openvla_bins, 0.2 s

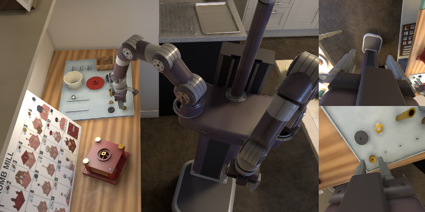R -208 -13 1587, -1 62 78, 15 -77 62, 40. L 277 275 1004, 0 62 78, -96 -23 18, 94. Base. Camera 1292, 0 -62 -78

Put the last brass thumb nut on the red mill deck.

131 135 136 128 128 128 108 128 128 128 128 128 128 255 128 128 128
